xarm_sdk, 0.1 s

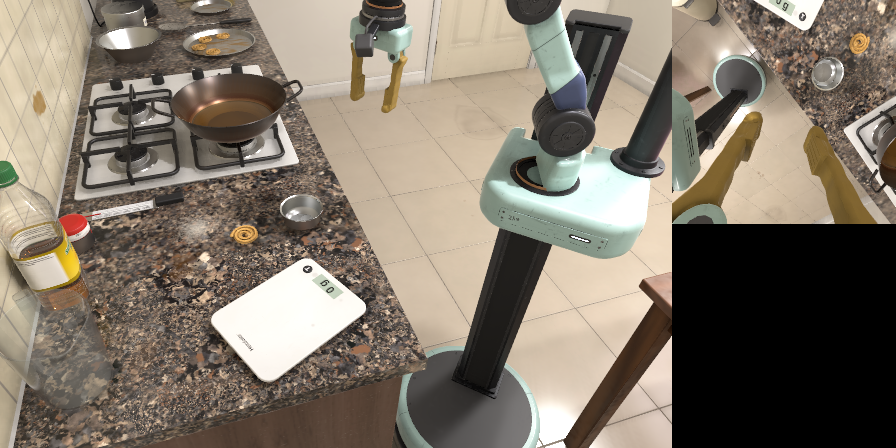R 166 -289 1209, 2 -5 -100, -13 -99 5, 46. Camera 858 18 1593, -66 -36 -66, -48 88 0
arm.set_servo_cartesian([166.2, -288.9, 1209.4, 177.1, -1.8, -7.4])
arm.set_gripper_position(388)

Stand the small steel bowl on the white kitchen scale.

arm.set_servo_cartesian([178.6, -305.1, 1168.3, 174.0, -4.3, -15.3])
arm.set_gripper_position(336)
